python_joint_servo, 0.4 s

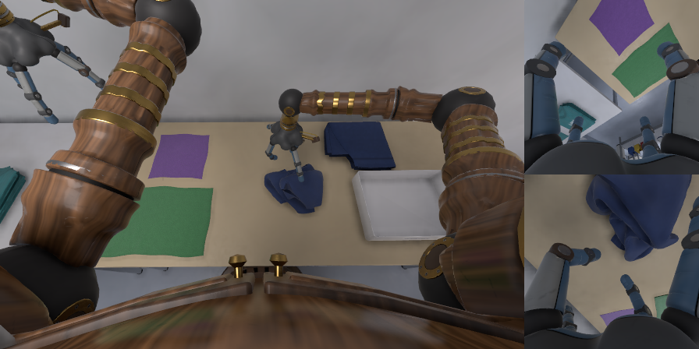R joints 39 76 -109 107 71 -77 -40, 602 -111 944, -1 0 -100, -39 92 0, 60, tips 0 -40 178, 146 0 157, 0 40 179, -146 0 158. L joints -17 94 81 98 -95 -98 8, 626 548 1275, 0 0 -100, 0 -100 0, 195, tips 0 110 179, 110 0 179, 0 -110 179, -110 0 179. Torso joints 479. Base. Camera 103 -2 1704, 46 -1 -89, -3 -100 0
right.servo_j([0.674, 1.329, -1.896, 1.866, 1.237, -1.345, -0.702])
right.gripper.move(0.060)
right.move_thumb(0.000, -0.040, 0.178)
right.move_index(0.146, 0.000, 0.157)
right.move_middle(0.000, 0.040, 0.179)
right.move_ring(-0.146, 0.000, 0.158)
left.servo_j([-0.295, 1.644, 1.412, 1.706, -1.663, -1.718, 0.146])
left.gripper.move(0.195)
left.move_thumb(0.000, 0.110, 0.179)
left.move_index(0.110, 0.000, 0.179)
left.move_middle(0.000, -0.110, 0.179)
left.move_ring(-0.110, 0.000, 0.179)
torso.move(0.479)
base.move(0.000, 0.000, 0.000)

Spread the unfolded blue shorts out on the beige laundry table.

right.servo_j([0.675, 1.295, -1.934, 1.849, 1.189, -1.316, -0.728])
right.gripper.move(0.061)
right.move_thumb(0.000, -0.041, 0.178)
right.move_index(0.147, 0.000, 0.157)
right.move_ring(-0.146, 0.000, 0.157)
